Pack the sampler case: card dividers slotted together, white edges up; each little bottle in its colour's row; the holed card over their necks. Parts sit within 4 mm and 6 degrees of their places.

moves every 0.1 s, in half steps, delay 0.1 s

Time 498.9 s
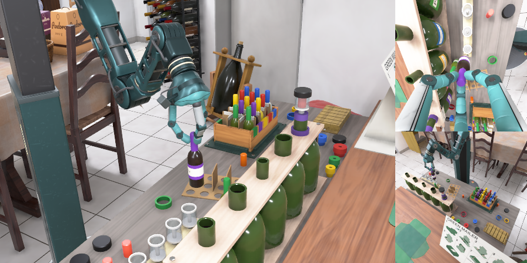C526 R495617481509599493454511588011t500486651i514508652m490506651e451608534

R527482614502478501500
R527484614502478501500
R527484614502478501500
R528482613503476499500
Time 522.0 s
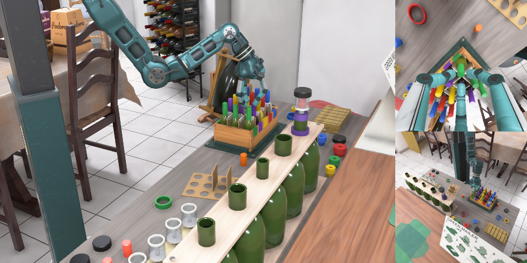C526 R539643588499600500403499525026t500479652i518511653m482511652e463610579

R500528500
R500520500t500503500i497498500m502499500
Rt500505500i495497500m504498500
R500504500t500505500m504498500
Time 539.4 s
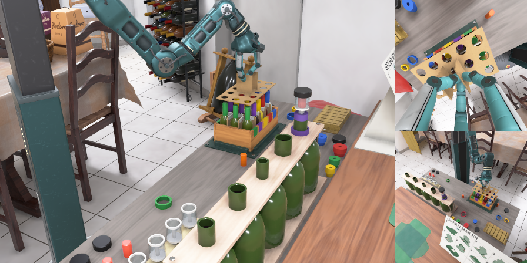C526 R538627609500600499400500501000t500493652i509505653m494504652e468604588

R500520500i476487483m519490487
R500518500i476487483m519490487
R500518500i476487483m519490487
R500516500i475487483m519490487
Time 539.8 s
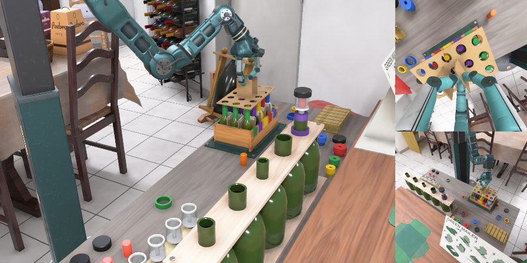C526 R538631609501600498400501501000t500493652i509505653m494504652e466606588

Ri475487483m519490487
Ri475488483m519490487
R500500500i475488483m519490487
Ri475488483m519490487
R500502500i475488483m519491487
R500514500i475488482m519491487
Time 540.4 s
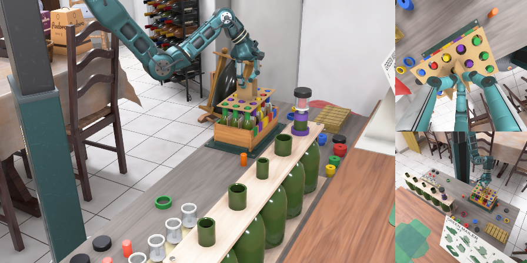C526 R538633609501600498400501501000t500493652i509505653m494504652e465606588

R500526500i475488482m519491487
R500534500i475488482m519491487
R500532500500498500500t500513493i481490488m514493491
R500528500t500504498i493497497m505497498
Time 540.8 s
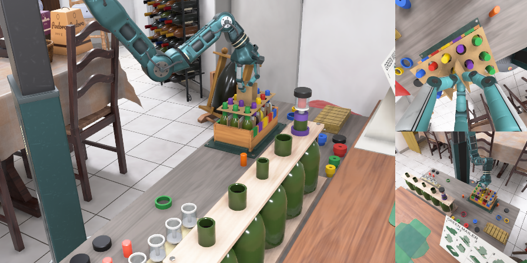C526 R538638609501600498400501501000t500493652i509505652m494504652e464607587

R500520500500500500500t500499500i501500500m499500500
Rt500499500
Rt500498499i501500499m499501499
R500500500t500498499i501501499m498501499
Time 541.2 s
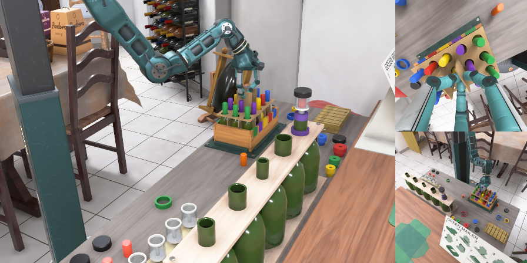C526 R538642609500600498400500501003t500492652i511506653m492504653e463608587

Rt500497500m497501500
R500498500t500497500i502501499m497502500
R500486500t500494501i504502500m495503501
R500472500t500496500i502501500m497502500
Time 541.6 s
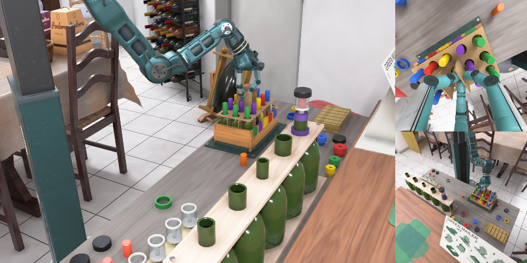C526 R538642609501600498400501501009t500488652i513507652m489506652e463608587

R500458500t500492501i506503501m493504501
R500450500t500488500i510506500m489506500
R500434500t500488500m489506500
R500422500
